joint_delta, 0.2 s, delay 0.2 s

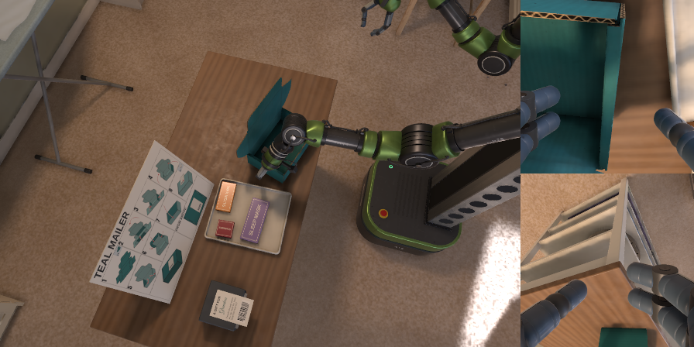R joints 21 -8 126 15 -68 -170, 494 -298 174, 27 26 -93, -91 39 -15, 31, tips 0 -25 145, 12 24 147, -12 24 146. L joints 4 32 61 -30 -68 -103, 724 298 77, 21 -15 -97, 33 94 -7, 75, tips 0 47 146, 12 -45 147, -12 -46 147. Torso joints 698. Base. Camera 602 766 1197, 11 -36 -93, -96 -27 -1

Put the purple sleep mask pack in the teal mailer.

Rt500500500i500500500m500500500 L493439682524404411501t500500500i500500500m500500500 B500500500
